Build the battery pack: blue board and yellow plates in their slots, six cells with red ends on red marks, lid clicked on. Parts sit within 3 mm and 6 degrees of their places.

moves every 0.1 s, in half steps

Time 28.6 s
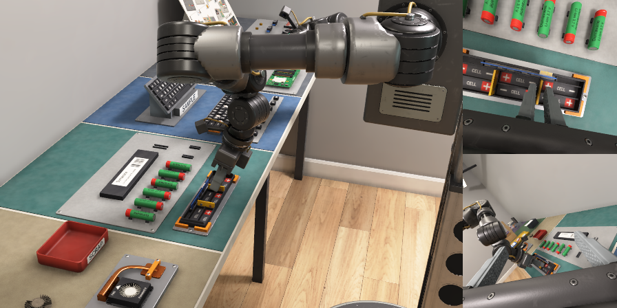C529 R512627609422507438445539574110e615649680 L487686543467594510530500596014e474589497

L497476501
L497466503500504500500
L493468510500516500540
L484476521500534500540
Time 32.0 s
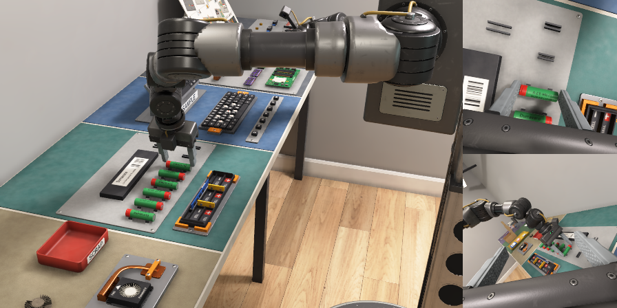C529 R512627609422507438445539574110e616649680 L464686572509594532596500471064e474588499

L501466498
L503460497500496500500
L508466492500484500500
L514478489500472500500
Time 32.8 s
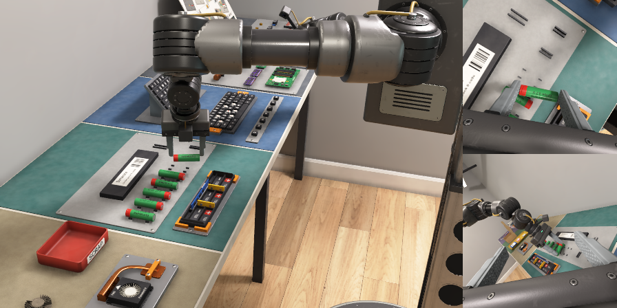C529 R512627609422507438445539574110e616649680 L469678567498594534600500505064e474583488

L539500467500420500500
L540500467500422500500
L540500467500420500500e499498532
L539500467500422500500e500488550
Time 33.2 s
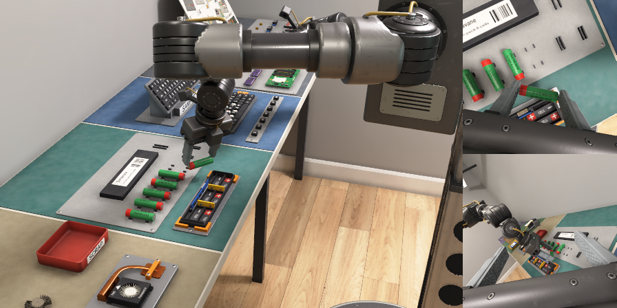C529 R512627608422507438445539574110e616649680 L478678560479594527579500561064e474585489

L536500468500426500500
L532500471498432499500
L527502477498444499500
L519502482500456500500e506482555
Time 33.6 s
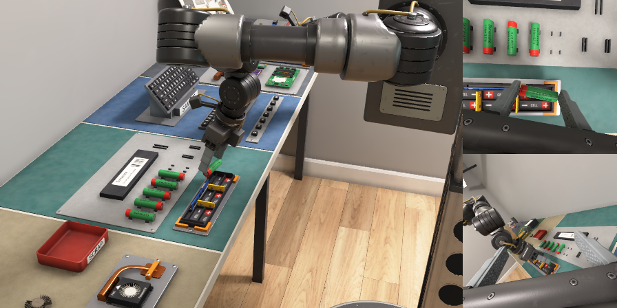C529 R512627609422507438445539574110e616649680 L484677554469594515543500590064e474583501

L512506488500472500500e505482544
L509510493500484500500e505490528
L506518496499492497500e503502514
L501524498e500514504
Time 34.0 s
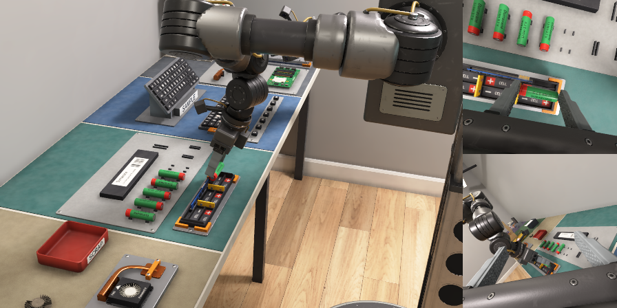C529 R512627609422507438445539574110e616649680 L486679553467594510530500595064e475581507

L500524500
L499520502
L502512501
L502506501
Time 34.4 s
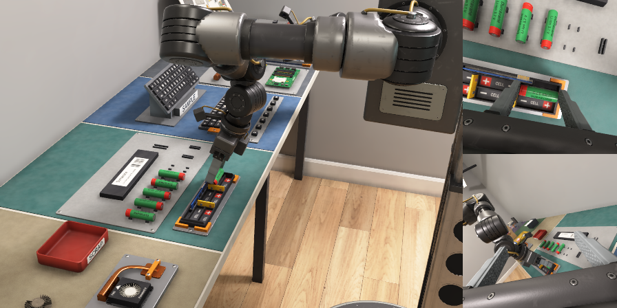C529 R512627609422507438445539574110e616649679 L486684553468594510529500596064e475584507

hold
hold
L500500500
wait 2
L500500500502500501510
hold
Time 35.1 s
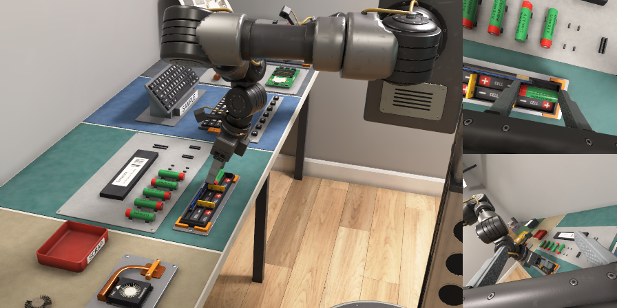C529 R512627609422507438445539574110e616649679 L486684553468594510529500596064e475585507

hold
hold
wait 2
L500496500
L500490500
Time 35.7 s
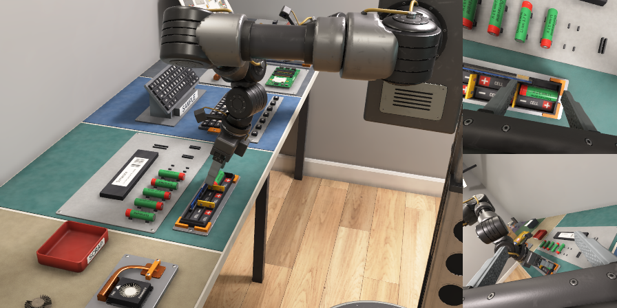C529 R512627609422507438445539574110e616649679 L486684553468594511529499596074e475585507

L498484499500502500500
L497478501500506500500
L490478502500516500505
L480484506500532500500
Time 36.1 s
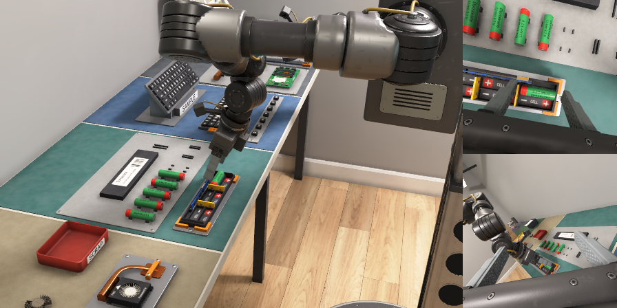C529 R512627609422507438445539574110e616649679 L485680553468594512534500594078e475582505

L470492509498552499500
L462498512498568499500
L455500513500578500500e494502419
L452500514502582501500
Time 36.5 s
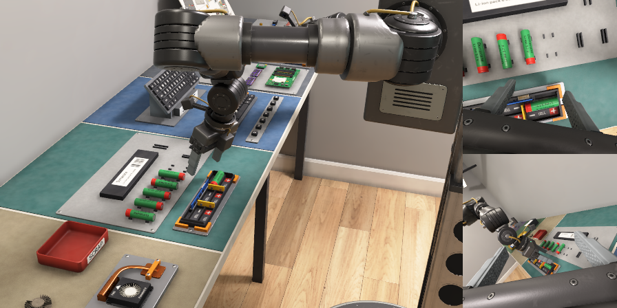C529 R512627609422507438445539574110e616649680 L480679555475594521565500576079e474582491

L452498516502584501500
L453498517500586500500
L453498517500584500500
L454500515500582500500
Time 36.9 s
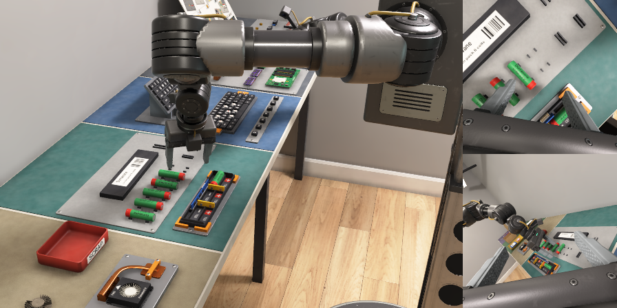C529 R512627608422507438445539574110e616649680 L470679558490594532596500529079e474582483

L458504512500574500500e499488523
L465508511500564500500
L474514508499546502500
L484520506499530502500
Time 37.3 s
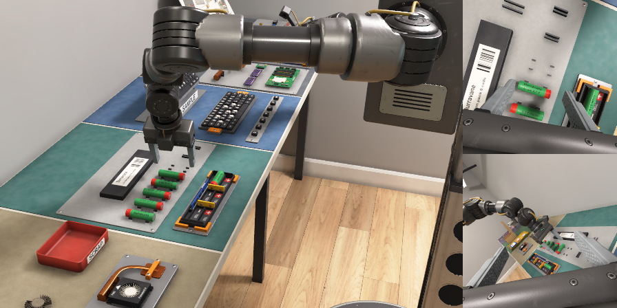C529 R512627609422507438445539574110e616649680 L461681561507594532598500478079e474581489

L492520503502516501500
L497514501500508500500
L499506497500502500500
hold
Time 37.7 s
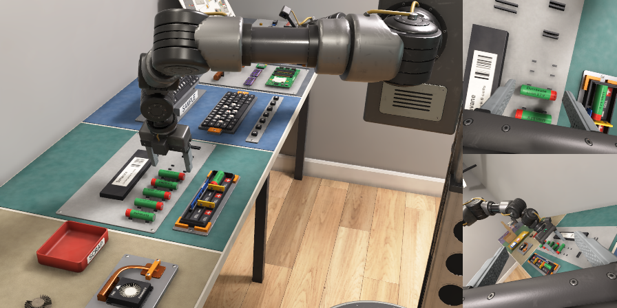C529 R512627608422507438445539574110e616649680 L460684561510594532595500470079e474582491

hold
L502500501
hold
L500502500
L500506500
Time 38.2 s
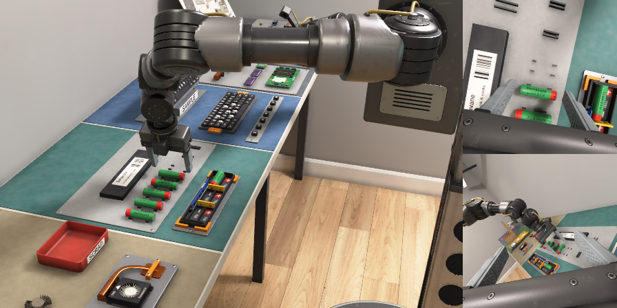C529 R512627609422507438445539574110e616649680 L460684561509594532596500470079e474583491

L501512498
L501512498
L500510500500500500460
L500504500500500500460
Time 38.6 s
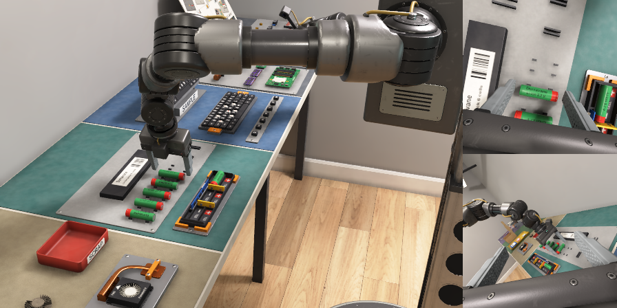C529 R512627608422507438445539574110e616649680 L460686561509594532596500471079e474584491

L502502501500500500460
L500500500500500500460
L500500500500500500460
L500500500500500500490
L500498500500500500490
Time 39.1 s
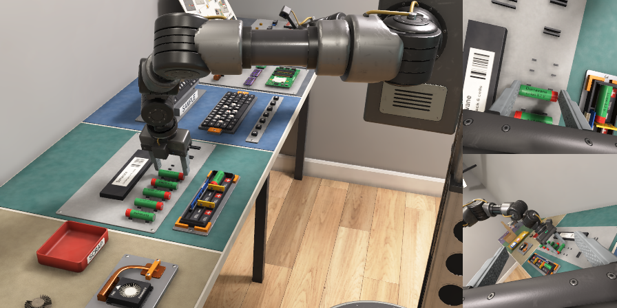C529 R512627609422507438445539574110e616649680 L460686561510594532596500471064e474584491

L500490500500500500490
L500480500
L503468499500498500500
L505460498500496500500
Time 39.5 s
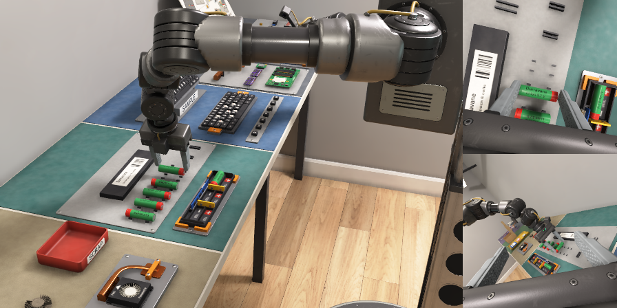C529 R512627609422507438445539574110e616649680 L461682561509594532596500471064e474582490

L511464496500486500500
L518476495500472500500
L530488491500456500500
L541496487500442500500
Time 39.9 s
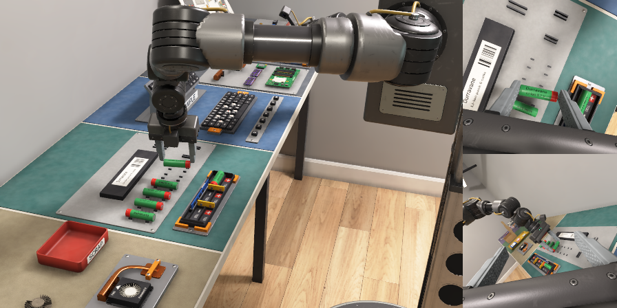C529 R512627609422507438445539574110e616649680 L465677560502594533600500493064e474579485

L550500485500430500500
L554500482500424500500e500508491
Re499498502 L554500482500420500500e500502509
L554500482501420498500e499500528
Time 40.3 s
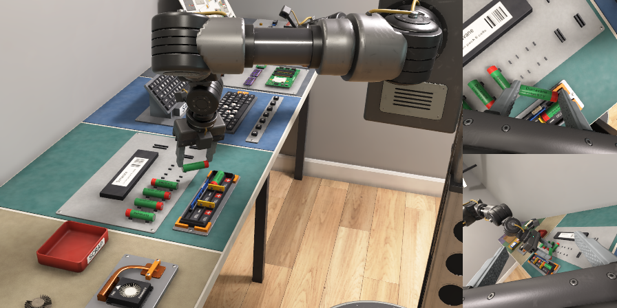C529 R512627608422507438445539574110e616648679 L475678556485594530590500545064e474581483

L554502482501420498500e496498553
L553498484500422500500
L550500485500426500500
L546500485500432500500
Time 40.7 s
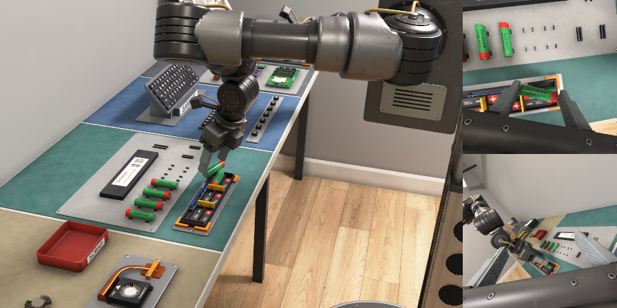C529 R512627609422507438445539574110e616649680 L486677553472594519556500583064e474580495

L536500487498444499500
L528502490498456499500
L518506495500470500500
L512512497500482500500
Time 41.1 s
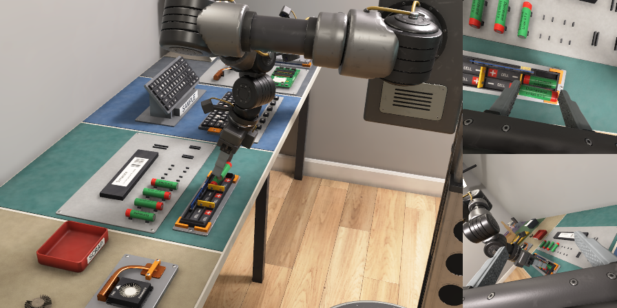C529 R512627609422507438445539574110e616649680 L491678551468594511531500595064e476580508

L506518496
L503524499
L500524500
L499518502
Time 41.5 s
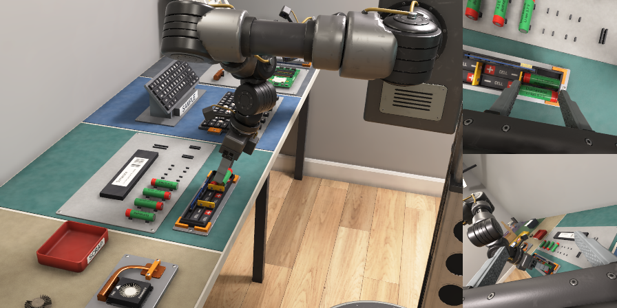C529 R512627608422507438445539574110e616649680 L491683551468594510530500596064e476583510

L502512501
L502506501
L502502501
L500502500
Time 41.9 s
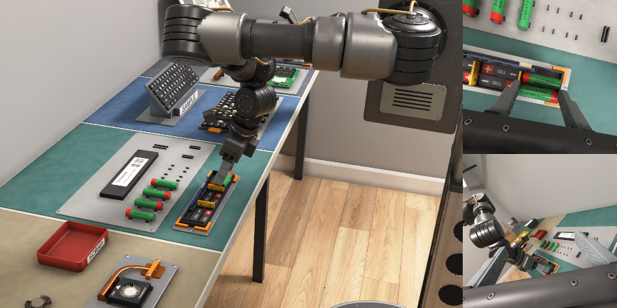C529 R512627609422507438445539574110e616649680 L491684551468594510530500596064e476585510

hold
hold
hold
L500498500500500500510
hold
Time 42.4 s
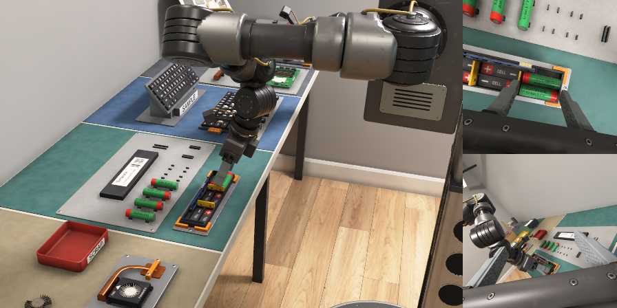C529 R512627609422507438445539574110e616649680 L491684551468594510530500596073e476585510

hold
L500500500
L500498500
L500492500e505486504
L498484499
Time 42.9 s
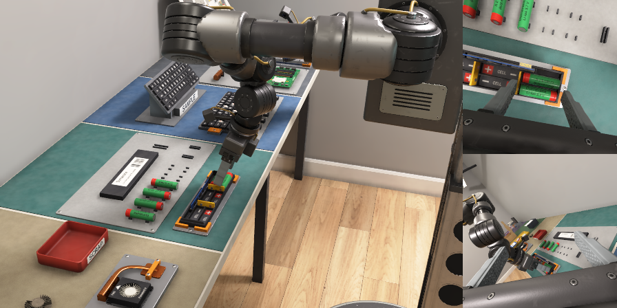C529 R512627608422507438445539574110e616649680 L491683551468594510530500596074e476584510

L496476500500504500500
L487478499500516500505
L475484498500534500500
L461494498500552500500
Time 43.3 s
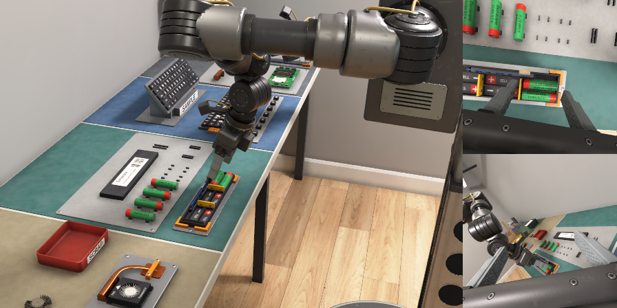C529 R512627609422507438445539574110e616649680 L488679551470594514544500590079e475581505

L449498497500568500500
L441500496500578500500
L436498496500582500500e503500392
L435498498500584500500
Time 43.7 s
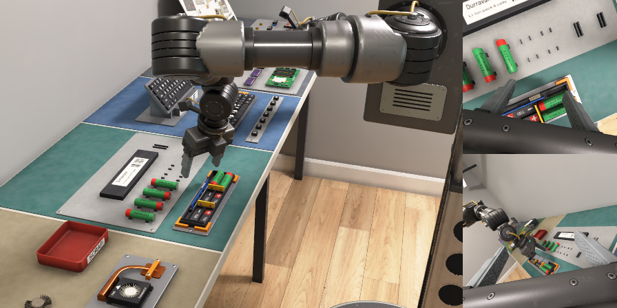C529 R512627608422507438445539574110e616649680 L478679551480595525579501561079e474582483

L437498499500586500500
L439498500500584500500
L440500498502582501500
L444504498502574501500
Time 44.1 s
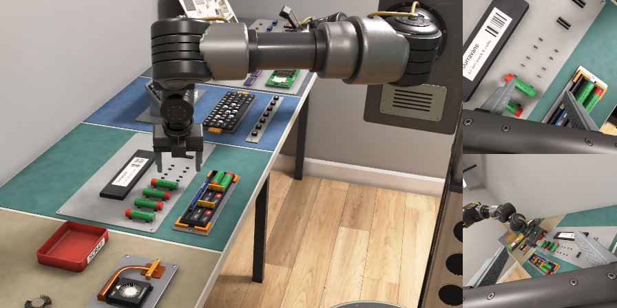C529 R512627608422507438445539574110e616649680 L465679550497595532600500509079e475581475

L452510499500564500500
L465516500500548500500e495496533
L478518501500530500500
L487518499500516500500
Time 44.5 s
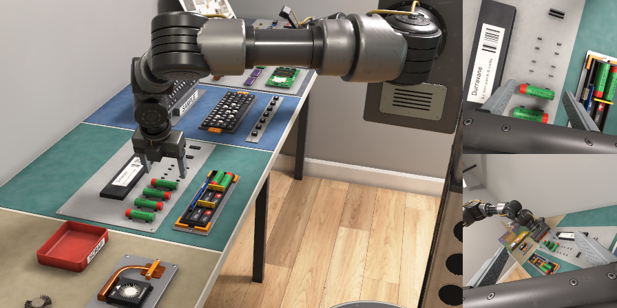C529 R512627609422507438445539574110e616649680 L457682550509594532596500473079e474581481

L496514498
hold
hold
hold
L502506501499502502500
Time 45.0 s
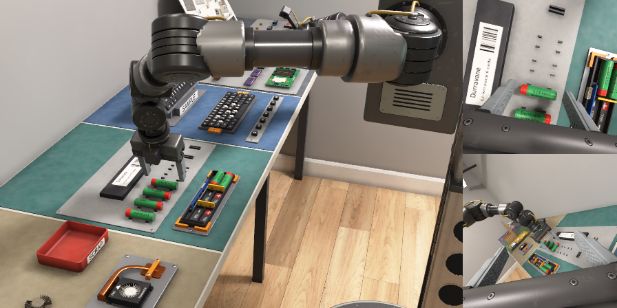C529 R512627609422507438445539574110e616649680 L457684550510594532596500471079e474582482

L503512499
L501514498
L500510500500500500460
L500504500500500500460
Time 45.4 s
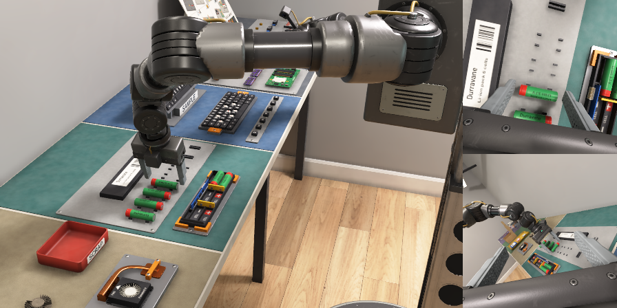C529 R512627608422507438445539574110e616649680 L457686550509595531595500470079e474583482

L500500500500500500460
L500500500500500500460
L500500500500500500460
L500500500500500500490
L500498500500500500490
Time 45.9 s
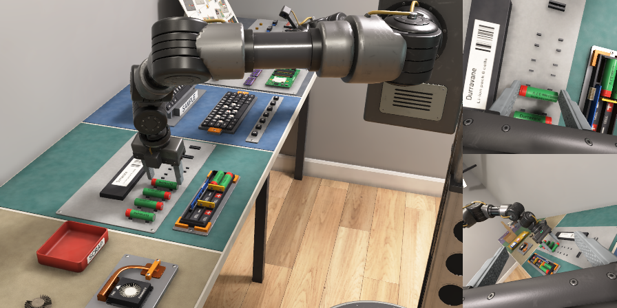C529 R512627609422507438445539574110e616649680 L457686550509595531595500470064e474584483

L500490500500500500490
L501480498
L501468498500498500500
L503460497500494500500
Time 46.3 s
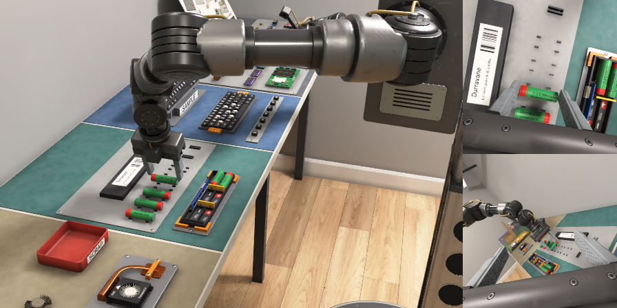C529 R512627609422507438445539574110e616649680 L457682550509595531596500471064e474581481

L508464497500484500500
L515476491500474500500
L524490484500456500500
L530496481501442498500
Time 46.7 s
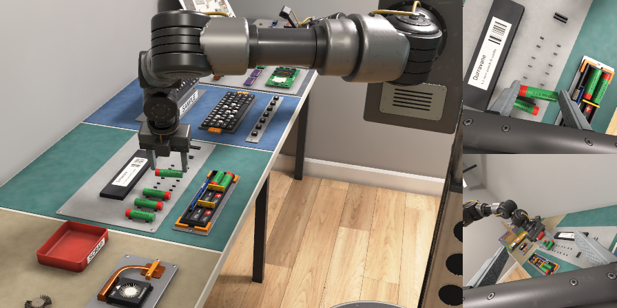C529 R512627609422507438445539574110e616649680 L461677548501595532600501494064e475579476

L536500477501430498500
L540500474500424500500
L542500475500420500500e502506486
L542500475500422500500e500496504
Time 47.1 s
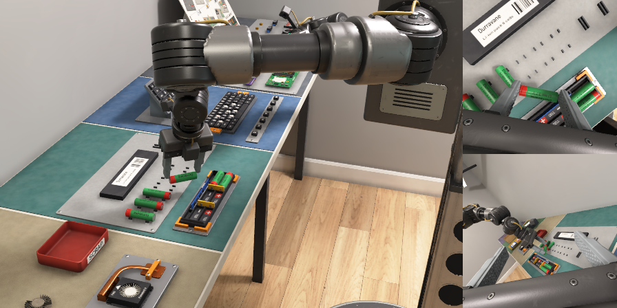C529 R512627608422507438445539574110e616649680 L468677543485594529589500545064e476581469

L542500475500422500500
L542500475500422500500
L538498477500424500500
L536500478500432500500
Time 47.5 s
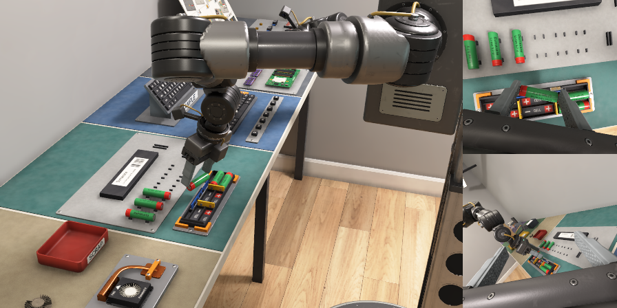C529 R512627608422507438445539574110e616649680 L477677538472594518555500583064e475580475

L528500482500444500500
L520502485500458500500
L513508490500470500500
L509512495498482499500
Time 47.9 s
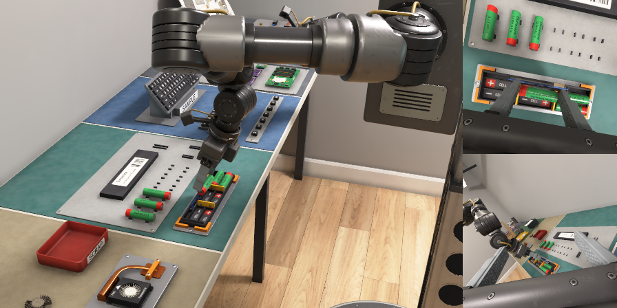C529 R512627609422507438445539574110e616649680 L480678535468594511531500595064e474580484

L505518498
L503522499e499516506
L500524500e501516503
L500520500e499514502
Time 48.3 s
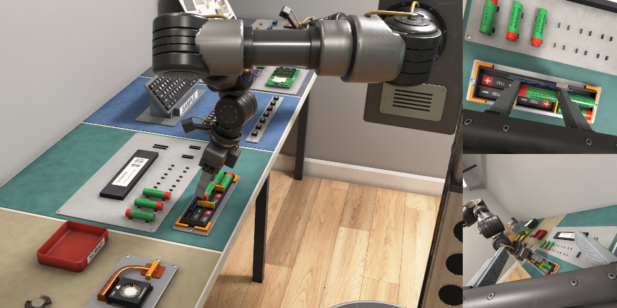C529 R512627609422507438445539574110e616649680 L481683535468594509530501596064e474583486

L500512500e502508501
L500506500
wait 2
L500500500
hold
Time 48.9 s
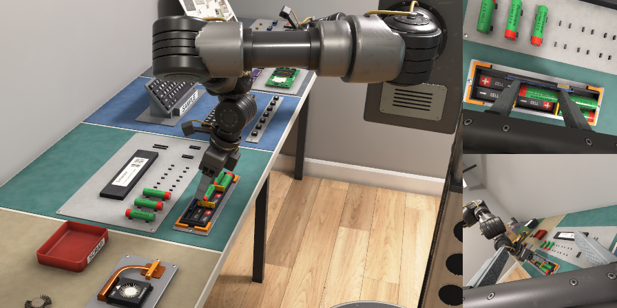C529 R512627608422507438445539574110e616649680 L481684535468594509530501596064e474584486

hold
L500500500500500500510
hold
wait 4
L500496500
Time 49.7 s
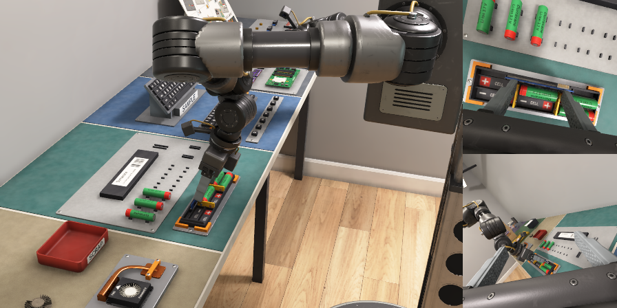C529 R512627609422507438445539574110e616649680 L480684535468594509530501596074e474584486

L500490500
L500484500
L498478499500504500500
L490478502502518501505
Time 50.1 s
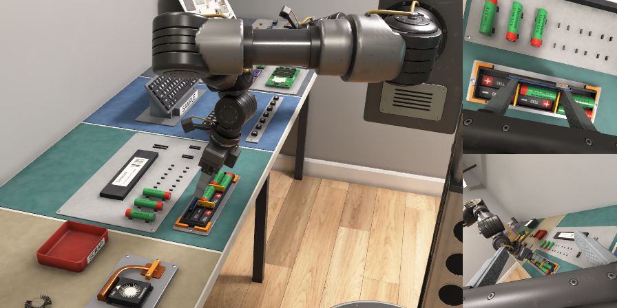C529 R512627609422507438445539574110e616649680 L480681535468594509530501595074e474582486

L480484502500534500500
L469492502500552500500
L459498504500566500500
L453500508500578500500e513506421
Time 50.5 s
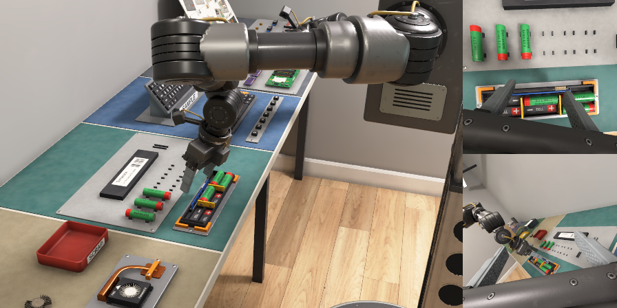C529 R512627609422507438445539574110e616649680 L475679536473594519559501581079e475582473

L451500507500582500500e514496438
L448498508500586500500
L450498509500586500500
L450496509500584500500
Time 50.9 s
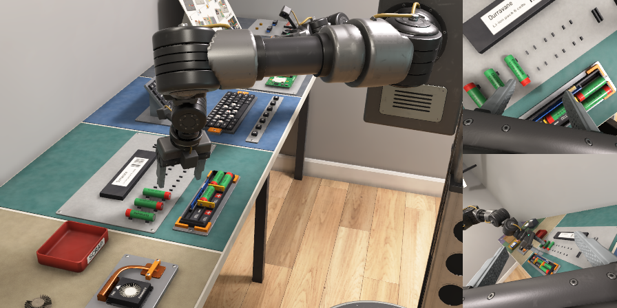C529 R512627608422507438445539574110e615649680 L465679538488595530593500536079e477581464

L451500507500582500500
L458504506500574500500
L465510506500562500500
L474516504500548500500
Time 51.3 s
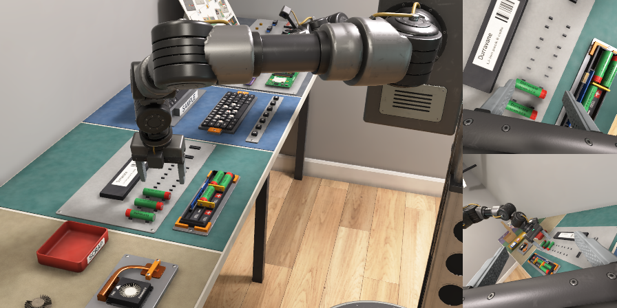C529 R512627608422507438445539574110e615649680 L456680539505595532599500485079e476580469

L483520504500530500500
L491520500500516500500
L496512500e497518503
L498506499499502502500
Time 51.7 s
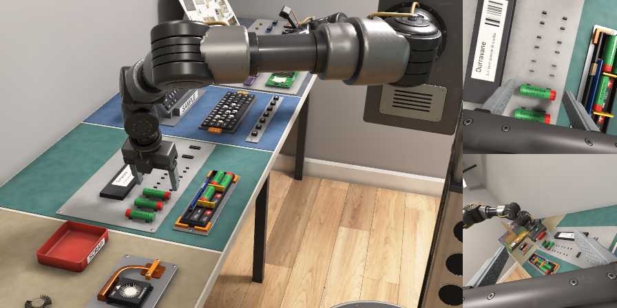C529 R512627609422507438445539574110e616649680 L454683539510595531596500471079e475583473

L501502498
hold
hold
hold
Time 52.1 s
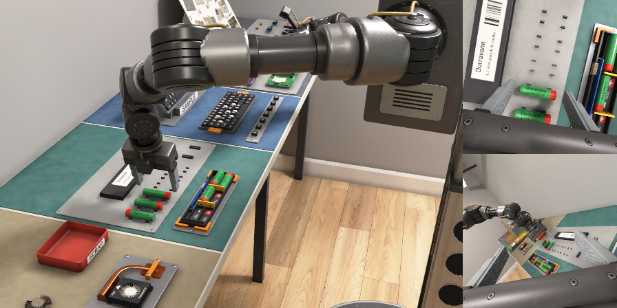C529 R512627609422507438445539574110e616649680 L454684539509595530595500470079e475583473

L500506500
L500512500
L500514500
L500510500501500498460
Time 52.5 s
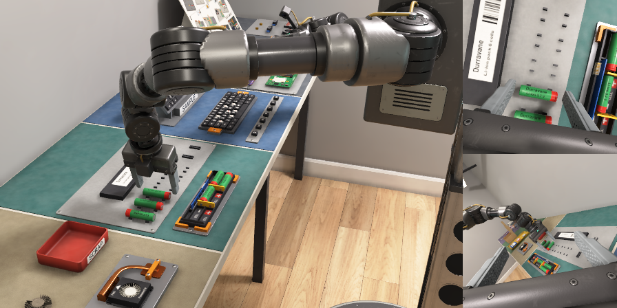C529 R512627608422507438445539574110e616649680 L454686539509595530595500470079e475585473

L500504500501500498460
L501502498500500500460
L500500500500500500460
L500500500500500500460
L500500500500500500490
